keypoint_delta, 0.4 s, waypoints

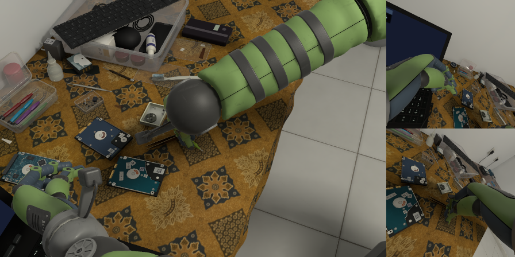R -10 675 511, 17 98 6, -31 0 95, 0, tips 14 36 146, 23 47 143, 6 52 144. L -181 547 357, 9 57 82, 100 -3 -8, 0, tips 15 -32 146, 22 -51 144, -1 -33 81. Camera 1453, 0 78 63, 100 0 0

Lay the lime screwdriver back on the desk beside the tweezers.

R493514494499501499499501499t501506500i499496498m500493497 L500500500t500501500i500500500m500500500
